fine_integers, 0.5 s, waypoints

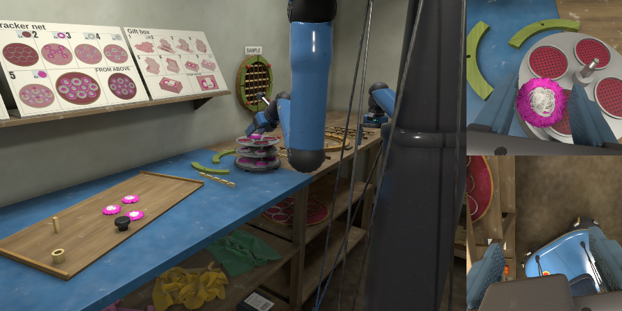R 572 -187 857, 0 0 -100, -42 -91 0, 94. L 501 325 934, 64 45 -62, 56 -83 -2, 55. Base. Camera -789 405 1233, 95 1 -30, 0 -100 -1
57192,-18732,85705,-30650,6792,-44,9400,50095,32528,93353,-24995,-7534,-11951,5496,0,0,0

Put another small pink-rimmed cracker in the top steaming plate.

57193,-18715,85710,-30646,6791,-45,9400,49564,28116,93024,-25928,-6458,-12107,5208,7,1,-1
